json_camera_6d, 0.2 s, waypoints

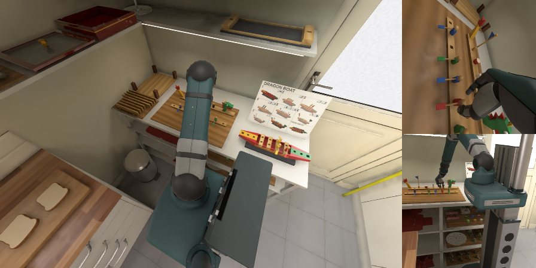R 46 -155 1052, 28 60 75, -25 -70 66, 18, tips 15 24 124, 16 70 126, 7 44 74. Base. Head -65 55. Camera 1670, 0 -57 -82
{"arm": {"position": [0.046, -0.155, 1.052], "rotation": [-0.926, 0.375, 0.043, -0.255, -0.704, 0.663], "gripper": 0.018, "thumb": [0.015, 0.024, 0.124], "index": [0.016, 0.070, 0.126], "middle": [0.007, 0.044, 0.074]}, "base": [0.000, 0.000, 0.000], "head": [-1.134, 0.961]}

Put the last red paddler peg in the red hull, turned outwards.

{"arm": {"position": [0.052, -0.143, 1.068], "rotation": [-0.926, 0.373, 0.049, -0.249, -0.705, 0.664], "gripper": 0.018, "thumb": [0.015, 0.024, 0.124], "index": [0.016, 0.070, 0.126], "middle": [0.007, 0.043, 0.074]}, "base": [0.000, 0.000, 0.000], "head": [-1.134, 0.961]}
